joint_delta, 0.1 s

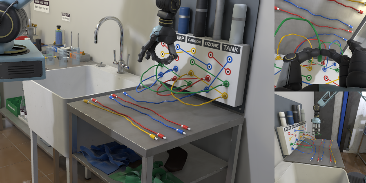R joints 20 39 31 103 -16 43 -102, 725 77 1074, 1 14 -99, -49 87 11, 0, tips 0 -13 157, 30 94 176, 0 9 160, -30 94 176. Torso joints 632. Base. Camera -33 -1335 1436, 40 87 -30, 91 -40 5

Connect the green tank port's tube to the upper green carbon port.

R458532468416521530591500t500520486i500500500m500469475r500500500 B500500500
